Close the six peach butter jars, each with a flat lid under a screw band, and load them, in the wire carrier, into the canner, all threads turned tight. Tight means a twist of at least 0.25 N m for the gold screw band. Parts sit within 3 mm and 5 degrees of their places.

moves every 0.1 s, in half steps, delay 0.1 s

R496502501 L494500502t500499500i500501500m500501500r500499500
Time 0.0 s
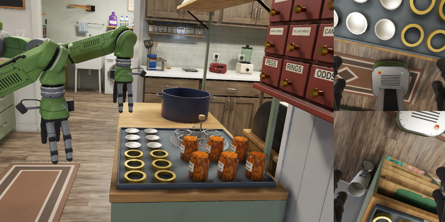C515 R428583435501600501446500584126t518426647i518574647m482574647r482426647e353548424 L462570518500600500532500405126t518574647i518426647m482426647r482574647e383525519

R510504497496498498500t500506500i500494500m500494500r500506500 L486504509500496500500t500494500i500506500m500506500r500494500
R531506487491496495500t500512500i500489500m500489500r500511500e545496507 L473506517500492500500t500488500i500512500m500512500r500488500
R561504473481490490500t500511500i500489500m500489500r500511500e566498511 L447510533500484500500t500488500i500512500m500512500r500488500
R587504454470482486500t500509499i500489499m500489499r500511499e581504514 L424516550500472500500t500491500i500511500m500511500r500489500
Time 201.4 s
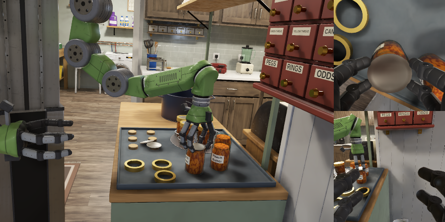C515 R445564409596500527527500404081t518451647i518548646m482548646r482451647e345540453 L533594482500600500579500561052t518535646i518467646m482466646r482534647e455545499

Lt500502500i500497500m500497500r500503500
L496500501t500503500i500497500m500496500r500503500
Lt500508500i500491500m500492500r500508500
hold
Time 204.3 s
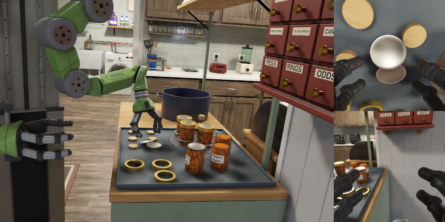C515 R445564409596500527527500404081t518451647i518548646m482548646r482451647e345540453 L487605538524595478585491551071t518544646i518457647m482457646r482543647e415547493

hold
hold
L497512497504502502500
L499522493507504505500
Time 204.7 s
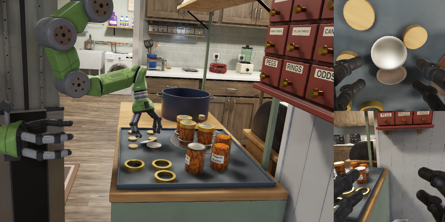C515 R445564409596500527527500404081t518451647i518548646m482548646r482451647e345540453 L487606538523595479586491551071t518544646i518457647m482457646r482543647e415548493

L499526493
L501526494
L499524496502500499500
L499518496
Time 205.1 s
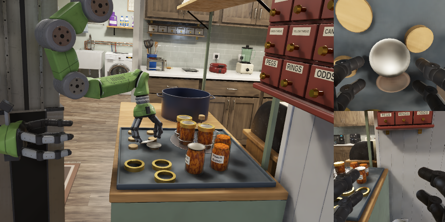C515 R445564409596500527527500404081t518451647i518548646m482548646r482451647e345540453 L488611537521596481586491550071t518544646i518457647m482457646r482543647e414549493

L497514497
L497510500
L497508500
hold
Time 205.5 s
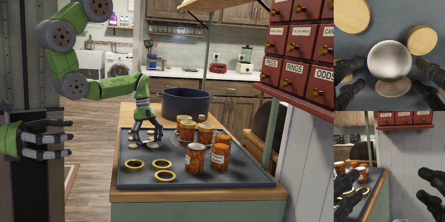C515 R445564409596500527527500404081t518451647i518548646m482548646r482451647e345540453 L488613536521596481586491550071t518544646i518456647m482457646r482543647e414550494

hold
L497504497497494500500
L499504493494490499500i500499500
L498504494494492499500
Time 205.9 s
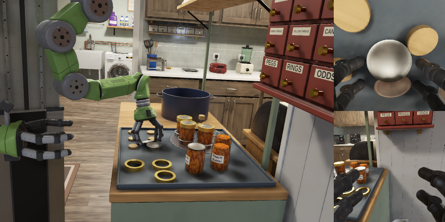C515 R445564409596500527527500404081t518451647i518548646m482548646r482451647e345540453 L489613536521596480585492553071t518544646i518457647m482457646r482543647e414550494

hold
hold
L496502498
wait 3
L494500499t500495500i500505500m500505500r500495500
hold
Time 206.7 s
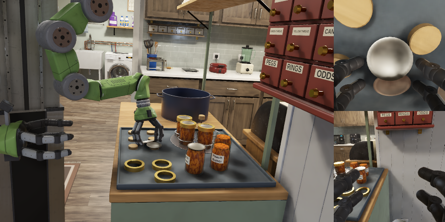C515 R445564409596500527527500404081t518451647i518548646m482548646r482451647e345540453 L489613535521595479584493554070t518543646i518457647m482457646r482543647e414550494

L496500501t500495500i500505500m500505500r500495500
Lt500495500i500505500m500505500r500495500
Lt500497500i500504500m500504500
Lt500497500i500505500m500504500r500496500
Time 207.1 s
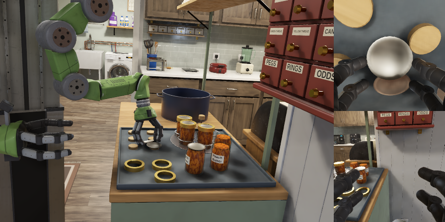C515 R445564409596500527527500404081t518451647i518548646m482548646r482451647e345540453 L489613535522595479584493554060t518538646i518461647m482463646r482537647e414550494

Lt500497500i500506500m500504500r500496500
Lt500496500
hold
Lr500499499
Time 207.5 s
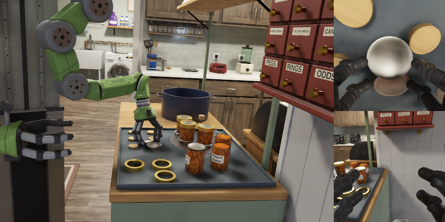C515 R445564409596500527527500404081t518451647i518548646m482548646r482451647e345540453 L489613535522595479584493554059t518537647i518462647m482467646r482533647e414550494

hold
hold
L494498499
L494494499
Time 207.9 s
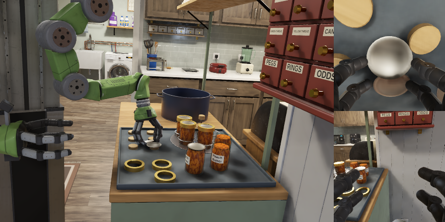C515 R445564409596500527527500404081t518451647i518548646m482548646r482451647e345540453 L489613535522595479584493554059t518537647i518462647m482467646r482533646e414550494

L494490502
L494490502
Re499500498 L493492501e527500527
L493494501
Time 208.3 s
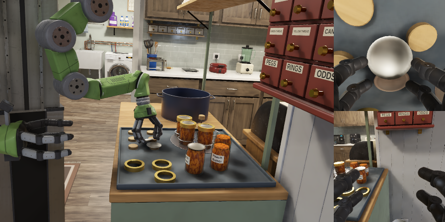C515 R445564409596500527527500404081t518451647i518548646m482548646r482451647e345540453 L489611536522595479584493554059t518537647i518462647m482467646r482533646e414549494

L494498499
hold
hold
hold
L498498504500490503500
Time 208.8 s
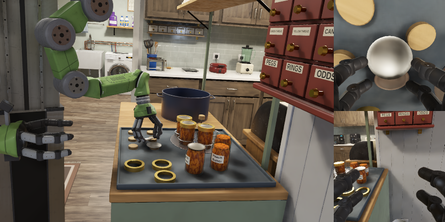C515 R445564409596500527527500404081t518451647i518548646m482548646r482451647e345541453 L489610536522595479584493554059t518537647i518462647m482467646r482533646e414548494

L503494510501478507500
L510494518502462512500
L516498526503446516500
L519500529504436520500
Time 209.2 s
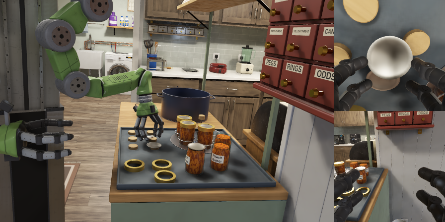C515 R445564409596500527527500404081t518451647i518548646m482548646r482451647e345541453 L491609540518597486566499575059t518537647i518462647m482467646r482533646e416549497

L518502532505432522500
L516506536505430522500
L515508537504432520500
L512508534504438520500
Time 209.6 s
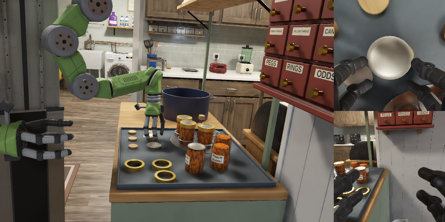C515 R445564409596500527527500404081t518451647i518548646m482548646r482451647e345541453 L496610548506600495520503598059t518537647i518462647m482467646r482533646e424551504

L509510529504444517500
L504512520503458513500
L500512513501474507500
L497512505500488503500
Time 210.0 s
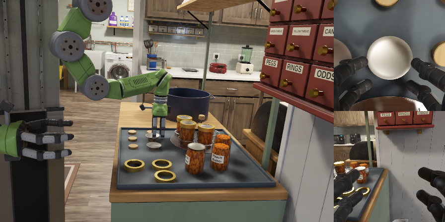C515 R445564409596500527527500404081t518451647i518548646m482548646r482451647e345541453 L498612553497600498488502599059t518537647i518462647m482467646r482533646e431552509

L496510501
L494510499
L494508499
hold
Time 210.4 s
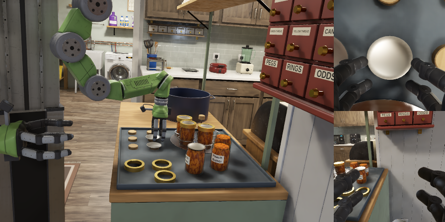C515 R445564409596500527527500404081t518451647i518548646m482548646r482451647e345541453 L498614553497600498486502599059t518537647i518462647m482467646r482533646e431552509

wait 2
Lt500498500i500503500
Lt500499500i500501500
Lt500501500i500499500m500499500r500501500
Lt500502500i500498500m500498500r500502500
Lt500503500i500497500m500497500r500503500
Lt500503500i500497500m500496500r500504500
Lt500504500i500496500m500492500r500508500
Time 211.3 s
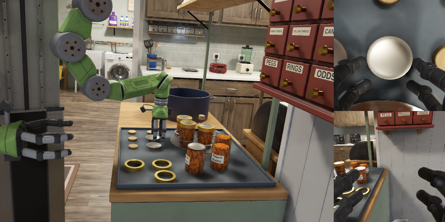C515 R445564409596500527527500404081t518451647i518548646m482548646r482451647e345541453 L498614553497600498486502599064t518540647i518459647m482465646r482535646e431552509

Li500498500r500507501
Lr500506501
hold
hold
L492502499502500499500
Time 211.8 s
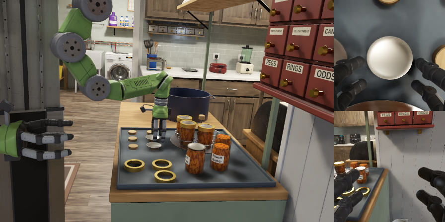C515 R445564409596500527527500404081t518451647i518548646m482548646r482451647e345541453 L498614553497600498486502599070t518543647i518457647m482458646r482542647e431552509

L485502497
L478502495502500496500
L475502495
L476502496503500497500
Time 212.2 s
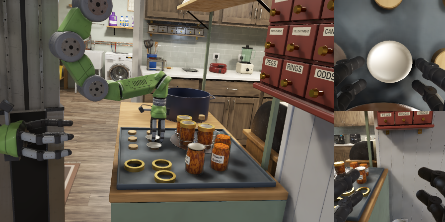C515 R445564409596500527527500404081t518451647i518548646m482548646r482451647e345541453 L495614552499600499486501599070t518543647i518457647m482458646r482543647e427553506

L480502498
L486502499500500497500
hold
L494502499
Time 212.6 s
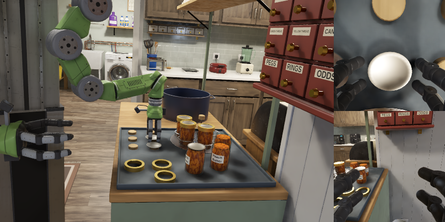C515 R445564409596500527527500404081t518451647i518548646m482548646r482451647e345541453 L492614552500600500486500599070t518543647i518457647m482458646r482543647e425553504

hold
hold
Lt500494500i500505500m500506501r500495500
Lt500489500i500511500m500511501r500489500
Lt500488500i500512500m500512500r500488500
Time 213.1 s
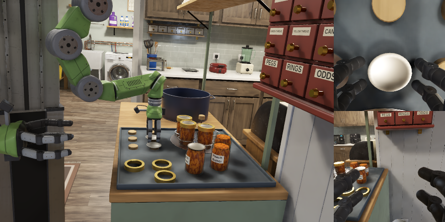C515 R445564409596500527527500404081t518451647i518548646m482548646r482451647e345541453 L492614552500600500486500599061t518538647i518461647m482462647r482539647e425553504

Lt500493500i500507500m500506500r500493500
Lt500497499i500504499m500505499r500496499
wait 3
L494500499
L494494499
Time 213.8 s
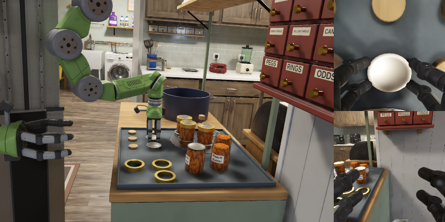C515 R445564409596500527527500404081t518451647i518548646m482548646r482451647e345541453 L492614552500600500486500599051t518534646i518466647m482467647r482534646e425553504

L496488501
L496482501
L494486499
L494494499
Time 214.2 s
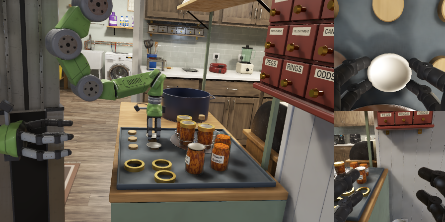C515 R445564409596500527527500404081t518451647i518548646m482548646r482451647e345541453 L492611552500600500486500599052t518534646i518466647m482467647r482534646e425552504

hold
hold
hold
L505488493500502500500
L517470489500504500500
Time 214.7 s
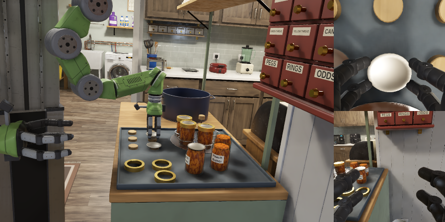C515 R445564409596500527527500404081t518451647i518548646m482548646r482451647e345541453 L492610552500600500487500599052t518534646i518466647m482467647r482534646e425551505

L532446482500506500500
L548426473500506500500
L559414467500508500500
L566418464500508500500
